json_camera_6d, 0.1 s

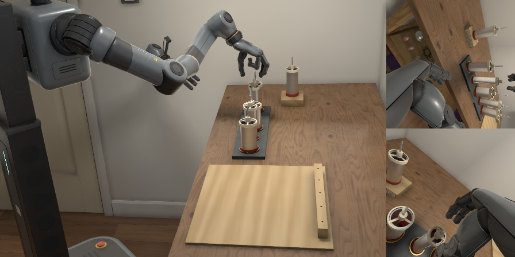R 220 -206 1932, 7 91 41, 98 1 -20, 50, tips 16 11 124, 26 77 125, 6 78 124, -13 42 58. L -33 -229 2189, 27 35 -90, -76 -50 -42, 96, tips 17 13 122, 29 -106 123, 6 -107 125, -18 -107 121. Base. Camera 821, -8 -91 -41
{"right": {"position": [0.220, -0.206, 1.932], "rotation": [0.182, -0.418, 0.890, 0.981, 0.010, -0.196], "gripper": 0.050, "thumb": [0.016, 0.011, 0.124], "index": [0.026, 0.077, 0.125], "middle": [0.006, 0.078, 0.124], "ring": [-0.013, 0.042, 0.058]}, "left": {"position": [-0.033, -0.229, 2.189], "rotation": [0.594, -0.794, -0.127, -0.757, -0.498, -0.423], "gripper": 0.096, "thumb": [0.017, 0.013, 0.122], "index": [0.029, -0.106, 0.123], "middle": [0.006, -0.107, 0.125], "ring": [-0.018, -0.107, 0.121]}, "base": [0.000, 0.000, 0.000]}

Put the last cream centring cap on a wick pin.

{"right": {"position": [0.186, -0.229, 1.914], "rotation": [0.182, -0.415, 0.891, 0.981, 0.011, -0.195], "gripper": 0.063, "thumb": [0.016, 0.007, 0.124], "index": [0.027, 0.086, 0.125], "middle": [0.006, 0.086, 0.124], "ring": [-0.013, 0.040, 0.065]}, "left": {"position": [-0.033, -0.229, 2.189], "rotation": [0.594, -0.794, -0.128, -0.757, -0.498, -0.423], "gripper": 0.096, "thumb": [0.017, 0.013, 0.122], "index": [0.029, -0.106, 0.123], "middle": [0.006, -0.107, 0.125], "ring": [-0.018, -0.107, 0.121]}, "base": [0.000, 0.000, 0.000]}
